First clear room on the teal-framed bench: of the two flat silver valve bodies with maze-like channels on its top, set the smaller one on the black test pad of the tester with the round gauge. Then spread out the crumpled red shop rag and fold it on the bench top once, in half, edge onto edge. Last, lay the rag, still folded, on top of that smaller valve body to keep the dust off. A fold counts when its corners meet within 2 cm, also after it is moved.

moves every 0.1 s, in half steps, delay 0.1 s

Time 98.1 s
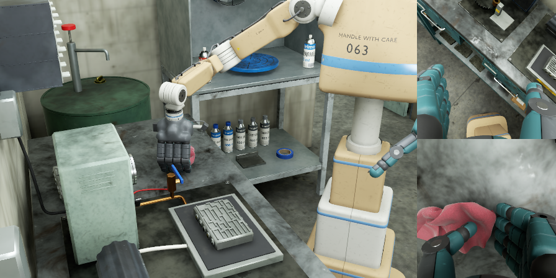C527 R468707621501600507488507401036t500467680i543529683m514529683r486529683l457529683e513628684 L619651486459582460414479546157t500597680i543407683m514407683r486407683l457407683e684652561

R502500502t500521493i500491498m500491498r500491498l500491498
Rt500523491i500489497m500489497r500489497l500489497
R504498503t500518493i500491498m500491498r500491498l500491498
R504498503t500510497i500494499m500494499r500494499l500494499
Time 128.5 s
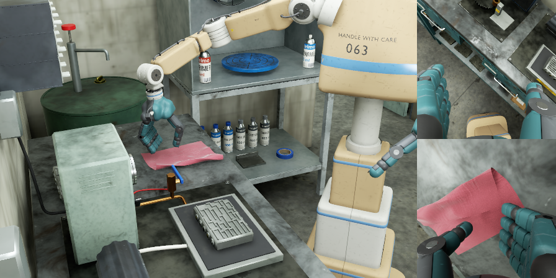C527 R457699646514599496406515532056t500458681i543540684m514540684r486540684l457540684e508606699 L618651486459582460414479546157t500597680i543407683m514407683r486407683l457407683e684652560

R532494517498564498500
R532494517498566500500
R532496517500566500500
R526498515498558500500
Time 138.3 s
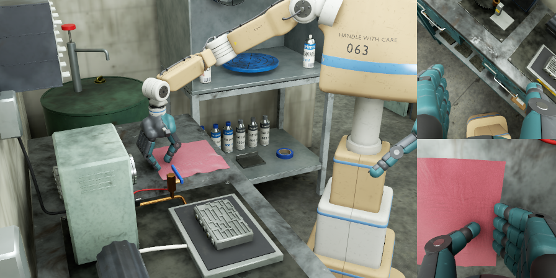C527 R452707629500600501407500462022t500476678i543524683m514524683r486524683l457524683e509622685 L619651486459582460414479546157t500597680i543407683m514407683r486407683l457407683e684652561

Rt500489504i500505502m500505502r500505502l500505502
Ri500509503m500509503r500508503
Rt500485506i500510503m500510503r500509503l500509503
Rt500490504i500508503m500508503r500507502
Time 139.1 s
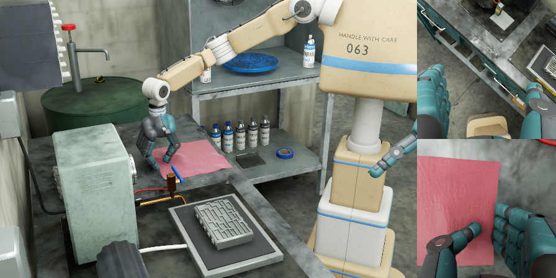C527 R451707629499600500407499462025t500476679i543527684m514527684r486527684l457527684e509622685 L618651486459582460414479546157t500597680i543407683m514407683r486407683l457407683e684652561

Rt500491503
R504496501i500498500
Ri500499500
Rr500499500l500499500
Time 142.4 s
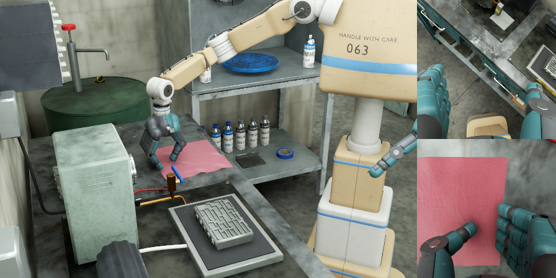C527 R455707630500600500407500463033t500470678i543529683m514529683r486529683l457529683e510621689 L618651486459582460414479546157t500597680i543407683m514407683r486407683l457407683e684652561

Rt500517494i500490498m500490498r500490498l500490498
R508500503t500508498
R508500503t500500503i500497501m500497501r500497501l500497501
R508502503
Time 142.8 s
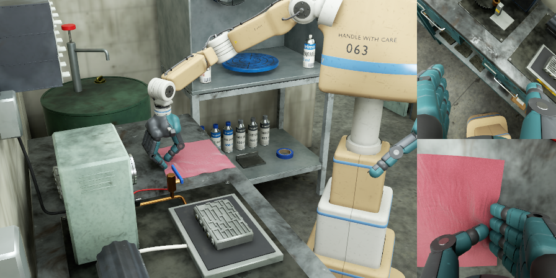C527 R456708631499600500407499463000t500492671i543517680m514517680r486517680l457517680e511621690 L618651486459582460414479546157t500597680i543407683m514407683r486407683l457407683e684652561

Ri500498501m500498501r500498501l500498501
R506504503t500502500i500497500m500497500r500497500l500497500
R507506505t500504500i500496500m500496500r500496500l500496500
R509506506t500507498i500495499m500495499r500495499l500495499
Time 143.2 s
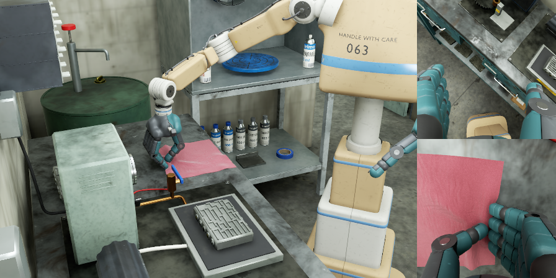C527 R456708631498600500407498463000t500489674i543515681m514515681r486515681l457515681e511621691 L619651486459582460414479546157t500597680i543407683m514407683r486407683l457407683e684652561

Rt500510496i500494499m500494499r500494499l500494499
R509504506t500511495i500493498m500493498r500493498l500493498
R509504506t500512494i500492498m500492498r500492498l500492498
Rt500512495
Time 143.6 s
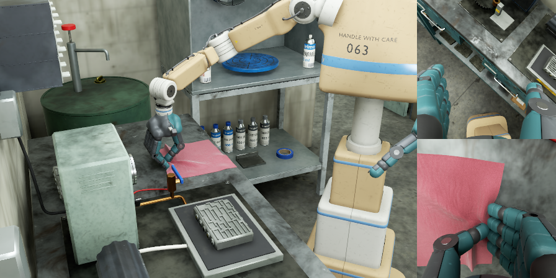C527 R456708631498600499407498463000t500492674i543512681m514512681r486512681l457512681e511621691 L619651486459582460414479546157t500597680i543407683m514407683r486407683l457407683e684652561

R509504506
Rt500512495i500493498m500492498r500493498l500493498
Rt500512495i500493498r500493498l500493498
Ri500493498m500493498r500493498l500493498
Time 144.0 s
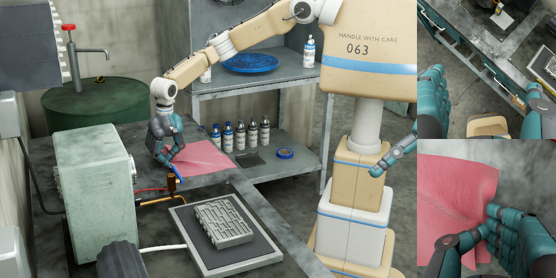C527 R457708631498600499407498463000t500494674i543510681m514510681r486510681l457510681e511620692 L619651486459582460414479546157t500597680i543407683m514407683r486407683l457407683e684652561

Ri500492498m500492498r500492498l500492498
Rt500513494
Rm500492497r500492497
Rt500514493i500492497m500492497r500492497l500492497
hold
hold
Ri500492497m500492497r500492497
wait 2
Rl500492497
R502496500500500500500
R504492503
R502488502500500498500t500515493
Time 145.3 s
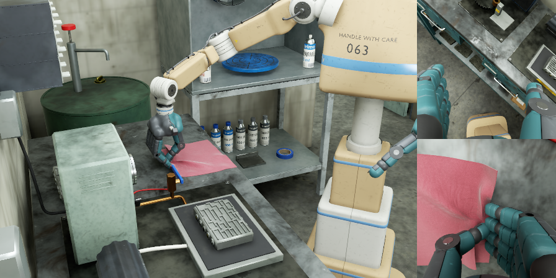C527 R457707631498600499407498463000t500494674i543508682m514508682r486508682l457508682e511620692 L618651486459582460414479546157t500597680i543407683m514407683r486407683l457407683e684652561

R504482503501500496500r500492497
R502474500i500492497m500492497
R500468500502500498500l500492497
R498464500
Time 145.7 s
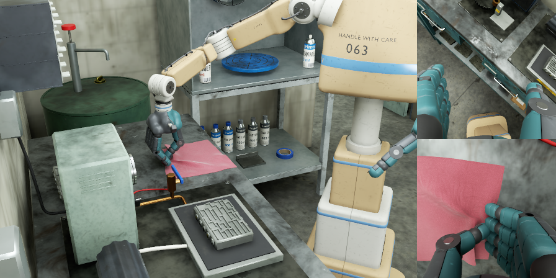C527 R457704631500600500407500463000t500495675i543508682m514508682r486508682l457508682e510618692 L618651486459582460414479546157t500597680i543407683m514407683r486407683l457407683e684652560

R496460499t500515492i500491496m500491496r500491496l500491496
R498460500
R500472502
hold
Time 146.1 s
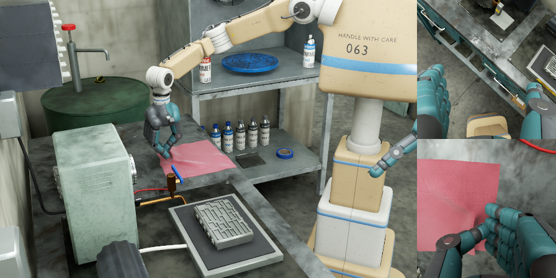C527 R456697631500600501407501463000t500495675i543508682m514508682r486508682l457508682e508613693 L618651486459582460414479546157t500597680i543407683m514407683r486407683l457407683e684652561

hold
R506498515501504494500
R508500528504508487500t500509496i500495498m500496498r500496498l500495498
R506502536505510485500t500494501i500505500m500506500r500506500l500505500
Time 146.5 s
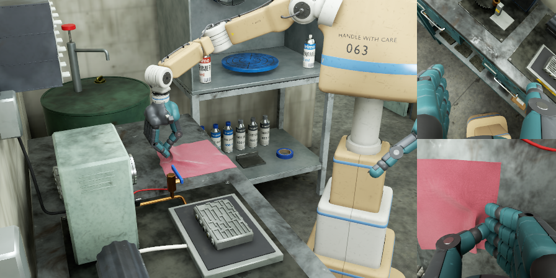C527 R456696633504600501407504465000t500495675i543508682m514508682r486508682l457508682e507612693 L618651486459582460414479546157t500597680i543407683m514407683r486407683l457407683e684652560

R507504534505508485500t500481504i500513501m500512501r500512501l500513501
R507508530505508485500t500479505i500513501m500513501r500513501l500513501
R508514526504508487500m500511501r500511501
R507520519503506492500m500506501r500506501
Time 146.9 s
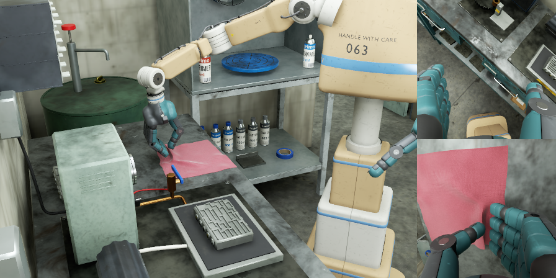C527 R457699639516599504406516471012t500481678i543519683m514519683r486519683l457519683e507613691 L618651486459582460414479546157t500597680i543407683m514407683r486407683l457407683e684652561

R504522511
R505524505502500500500t500498501
R504522501
R504514501m500500501r500500501
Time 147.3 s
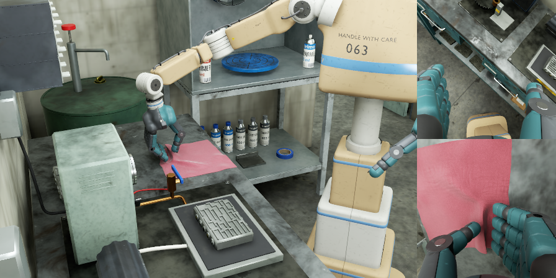C527 R458705641519598505406519473022t500474680i543522683m514522683r486522683l457522683e508617688 L618651486459582460414479546157t500597680i543407683m514407683r486407683l457407683e684652560

Rm500500501r500500501
Rm500501500r500501500
hold
Rl500501500
hold
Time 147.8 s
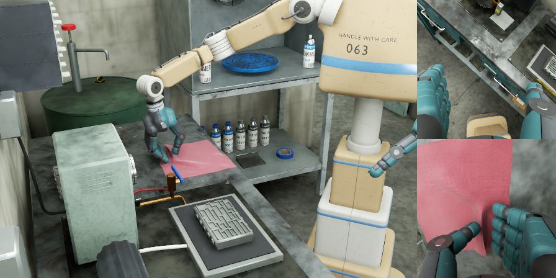C527 R458706641518598506406519473022t500474680i543522683m514522683r486522683l457522683e508619687 L618651486459582460414479546157t500597680i543407683m514407683r486407683l457407683e684652561

R502500500
R492500499500496500500
R481500495500494500500i500501501m500501501r500501501l500501501
R473500491500492500500
R473500491500492500500
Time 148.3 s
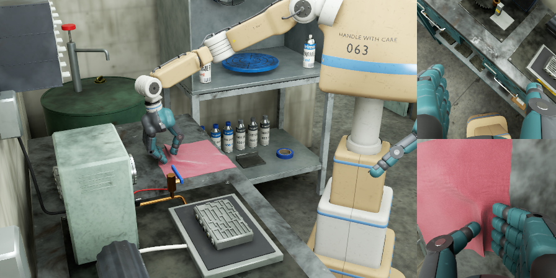C527 R455706640518598506406519471021t500474680i543521683m514521683r486521683l457521683e508619684 L619651486459582460414479546157t500597680i543407683m514407683r486407683l457407683e684652561

R475500494500492500500r500502501l500502501
R477500494500492500500i500502501m500501500
Rr500503501l500503501
R498500500i500503501
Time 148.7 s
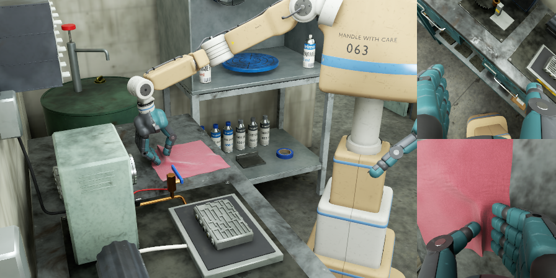C527 R449706639518598507408519465021t500474680i543521683m514521683r486521683l457521683e506620676 L618651486459582460414479546157t500597680i543407683m514407683r486407683l457407683e684652561

hold
Rl500504501
R504502503498500502500t500499500i500505501m500503500r500506501l500506501
R508504503494500509500i500506501
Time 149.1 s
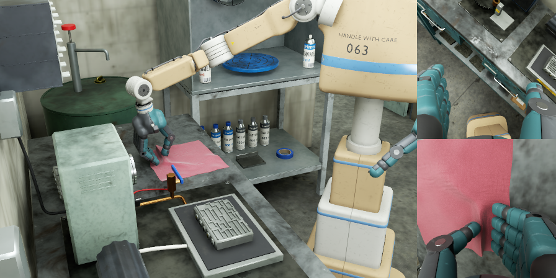C527 R448706638518598507408519465021t500474680i543521683m514521683r486521683l457521683e505620675 L619651486459582460414479546157t500597680i543407683m514407683r486407683l457407683e684652561

R509504506493500517500t500498500i500507501m500504500r500508501l500508501
R513504508490500521500t500497500i500508501m500504500r500508501l500508501
R513504506491500519500i500507501r500508501l500508501
R511504506494502513500t500496500i500508501m500502500r500508501l500508501
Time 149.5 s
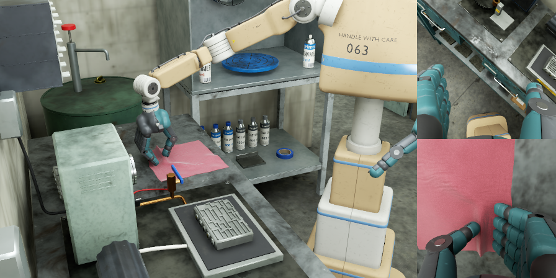C527 R449706639507600503407507464027t500473680i543526684m514526684r486526684l457526684e508619686 L619651486459582460414479546157t500597680i543407683m514407683r486407683l457407683e684652561

R510504504494502509500m500501500r500507501l500507501
R508502503t500495500i500508500m500502500r500508500l500508500
R510502504i500506500
R510502504t500491501i500503500m500501500r500508500l500508500
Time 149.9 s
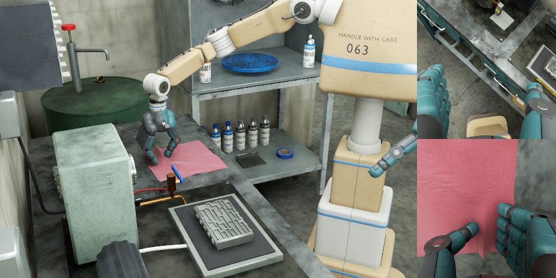C527 R450707639499600499407499464035t500471680i543532684m514532684r486532684l457532684e510617693 L619651486459582460414479546157t500597680i543407683m514407683r486407683l457407683e684652560

R511502506t500491501i500499500m500499500r500506500l500506500
R511502506t500487501i500501500m500501500r500508500l500508500
R511504506i500499500m500499500r500506500l500506500
R511504506t500486500i500502499m500502499r500509499l500509499
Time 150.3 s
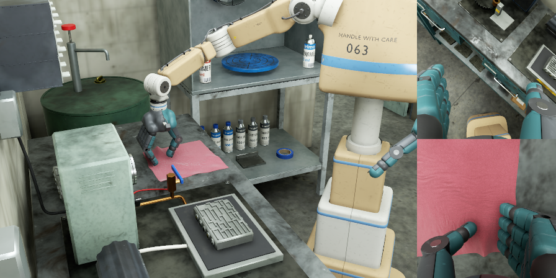C527 R451707639499600499407499464045t500465680i543536684m514536684r486536684l457536684e510616694 L618651486459582460414479546157t500597680i543407683m514407683r486407683l457407683e684652561

R511504506
R511504506500500500500t500486500i500503500m500503500r500510499l500510499
R511502506t500487500r500504500l500510499
R511502506t500487500i500502500m500502500l500510499
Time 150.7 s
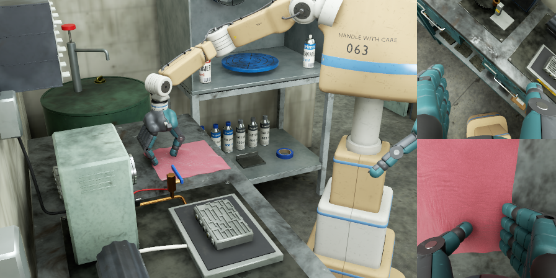C527 R453707640500600500407499464059t500457680i543541683m514541683r486541683l457541683e510616695 L619651486459582460414479546157t500597680i543407683m514407683r486407683l457407683e684652561

R510504504
Rt500491501l500509500
Rt500502501i500498500m500498500r500498500l500501500
Rt500513500i500495500m500495500r500495500l500495500
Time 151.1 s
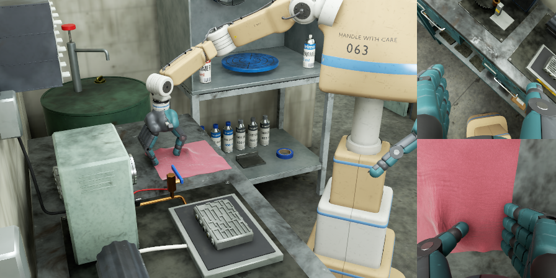C527 R454707640500600500407500464069t500449679i543544683m514544683r486544683l457544683e510616696 L619651486459582460414479546157t500597680i543407683m514407683r486407683l457407683e684652561

Rt500522497i500491499m500491499r500491499l500491499
Rt500526495i500490499m500490499r500490499l500490499
Rt500520496i500491499m500491499r500491499l500491499
Rt500510499i500493500m500493500r500493500l500493500
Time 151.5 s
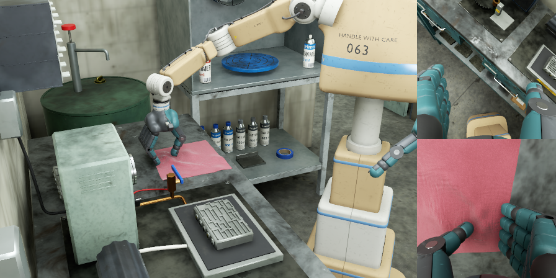C527 R454707640499600500407500464047t500464678i543537682m514537682r486537682l457537682e510616696 L619651486459582460414479546157t500597680i543407683m514407683r486407683l457407683e684652561

Rt500502501
Rt500498502i500496501m500496501r500496501l500496501
Rt500497502
Rt500497502
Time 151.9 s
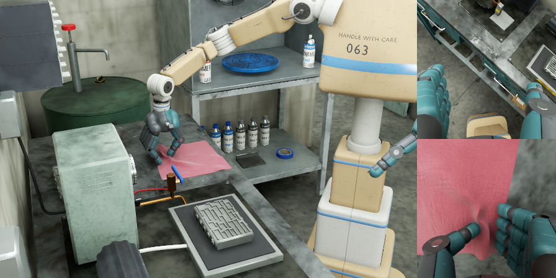C527 R453707640498600500407498464031t500473677i543530682m514530682r486530682l457530682e511616696 L618651486459582460414479546157t500597680i543407683m514407683r486407683l457407683e684652561

R505502505t500497502
R502496500500500500500
Ri500499500m500499500r500499500l500499500
hold
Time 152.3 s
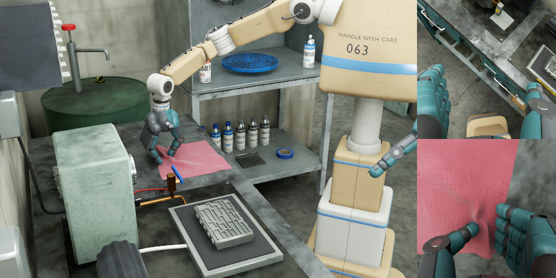C527 R453707640498600500407498464032t500471679i543529683m514529683r486529683l457529683e510616696 L618651486459582460414479546157t500597680i543407683m514407683r486407683l457407683e684652561

hold
R504496501i500499500m500499500r500499500
Rl500499500
hold
hold
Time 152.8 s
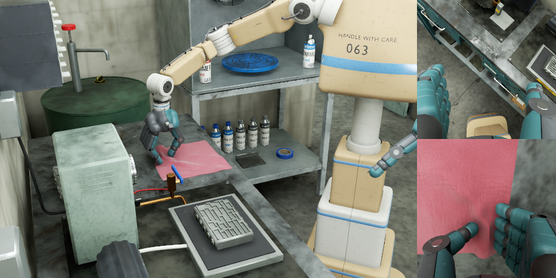C527 R453707640499600500407499464031t500470679i543528683m514528683r486528683l457528683e510616696 L618651486459582460414479546157t500597680i543407683m514407683r486407683l457407683e684652560

hold
R504496501
hold
hold
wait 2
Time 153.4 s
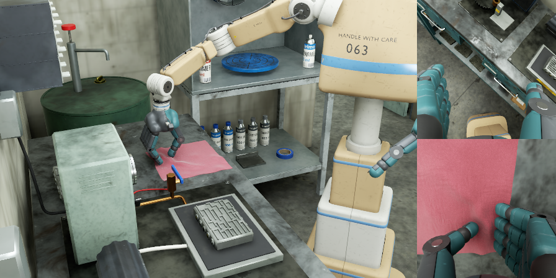C527 R454707640499600500407499464031t500470679i543527683m514527683r486527683l457527683e510615696 L618651486459582460414479546157t500597680i543407683m514407683r486407683l457407683e684652560

R503502505t500493501i500506501m500506501r500506501l500506501
R503504507498500498500t500485501i500514501m500514501r500514501l500514501
R503504507t500481501i500518500m500518500r500518500l500518500
Rt500481501i500514500m500515500r500515500l500514500
Rt500482501m500511500r500512500l500510500
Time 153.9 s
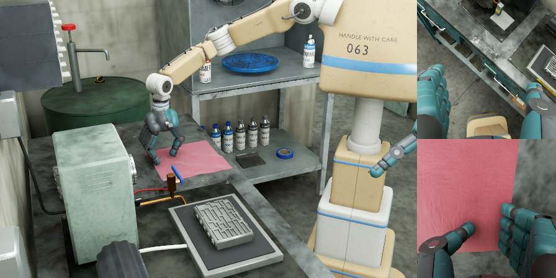C527 R453707640500600499407500464053t500462679i543541683m514541683r486541683l457541683e510615696 L619651486459582460414479546157t500597680i543407683m514407683r486407683l457407683e684652561

Rt500483501m500504500l500506500
Rt500485501r500503500l500504500
Rr500501500l500503500
Rt500491500r500499500
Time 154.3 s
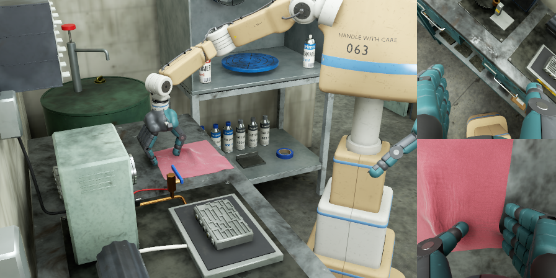C527 R453707640500600500407500464072t500449680i543547683m514547683r486547683l457547683e510616695 L618651486459582460414479546157t500597680i543407683m514407683r486407683l457407683e684652561

Rt500493500i500501500m500501500r500501500
Rl500501500
Rt500498500
R504502501t500500501
Rt500502501
Rt500503501
Rt500505501
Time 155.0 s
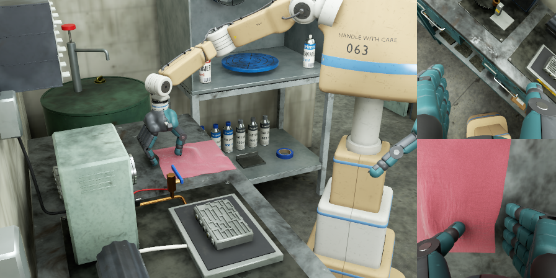C527 R453707640501600500407501464078t500443680i543547683m514547683r486547683l457547683e510616695 L619651486459582460414479546157t500597680i543407683m514407683r486407683l457407683e684652561

Rt500506500
Rt500505500i500498500m500498500r500498500l500498500
Rt500514499i500494500m500494500r500494500l500494500
Rt500523497i500489499m500489499r500489499l500489499
Rt500522497i500490499m500490499r500490499l500490499
Rt500515498
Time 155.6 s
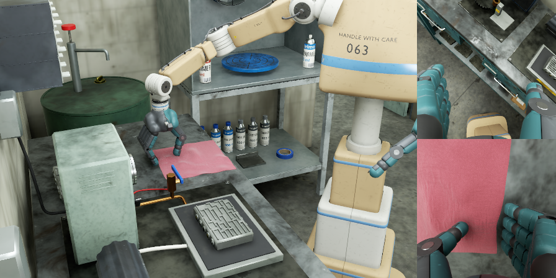C527 R453707640501600500407500464064t500452680i543543683m514543683r486543683l457543683e510616695 L619651486459582460414479546157t500597680i543407683m514407683r486407683l457407683e684652561

R502502502t500502500i500501500m500501500r500501500l500501500
Rt500490502i500508501m500508501r500508501l500508501
Rt500484502i500511501m500511501r500511501l500511501
Rt500483502l500510501
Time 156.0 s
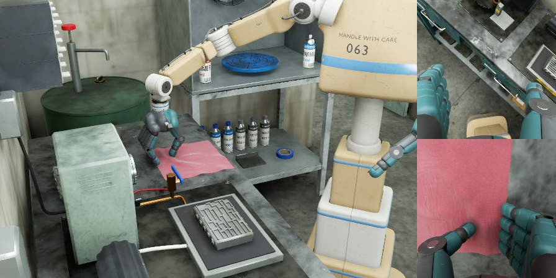C527 R453707640500600499407500464053t500462679i543541683m514541683r486541683l457541683e510616695 L619651486459582460414479546157t500597680i543407683m514407683r486407683l457407683e684652561

Rt500484501
Rt500486501
Rt500488501l500501500
Rt500490501i500501500m500501500r500501500l500501500
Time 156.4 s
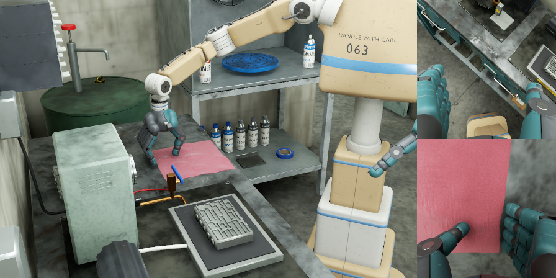C527 R453707640500600499407500464073t500448680i543548683m514548683r486548683l457548683e510616695 L618651486459582460414479546157t500597680i543407683m514407683r486407683l457407683e684652561

R504502501l500502500
hold
Rt500499500i500499500m500499500r500499500l500499500
R504502503t500509500i500496500m500496500r500496500l500496500
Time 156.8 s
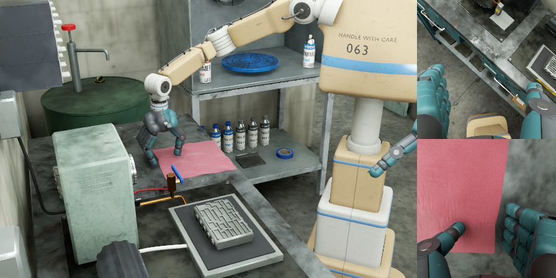C527 R453707640501600500407500464080t500442680i543548683m514548683r486548683l457548683e510616695 L618651486459582460414479546157t500597680i543407683m514407683r486407683l457407683e684652561

R502502502t500518498i500493499m500493499r500493499l500493499
R502500500t500523497i500491499m500491499r500491499l500491499
R502490500i500492499m500492499r500492499l500492499
R502474500t500511499i500493500m500493500r500493500l500493500
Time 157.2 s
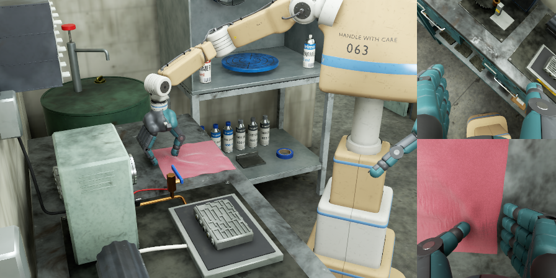C527 R452707640500600499407500464055t500459679i543540683m514540683r486540683l457540683e510616695 L618651486459582460414479546157t500597680i543407683m514407683r486407683l457407683e684652561

R504456501500500502500t500492502i500505501m500505501r500505501l500505501
R504452503t500486502i500511501m500511501r500511501l500511501
R504468503
Ri500506500m500506500r500506500l500506500
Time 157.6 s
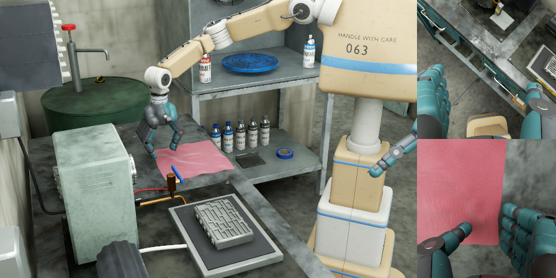C527 R452700640499600500407499464064t500455680i543545684m514545684r486545684l457545684e508610697 L619651486459582460414479546157t500597680i543407683m514407683r486407683l457407683e684652560

hold
hold
R512494502500484502500t500504500i500496500m500496500r500496500l500496500
R524490502501466504500t500505500i500495500m500495500r500495500l500495500
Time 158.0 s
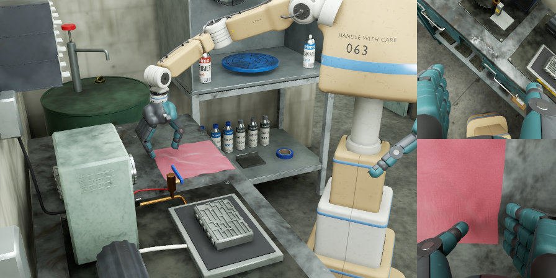C527 R452700640500600499407500463073t500449680i543548683m514548683r486548683l457548683e508609697 L618651486459582460414479546157t500597680i543407683m514407683r486407683l457407683e684652560

R534486504501450506500i500495500m500495500r500495500l500495500
R539484507501440506500t500505500i500495500m500495500r500495500l500495500
R541486507501434506500t500507500i500497500m500497500r500497500l500497500
R542488505501434506500t500502500
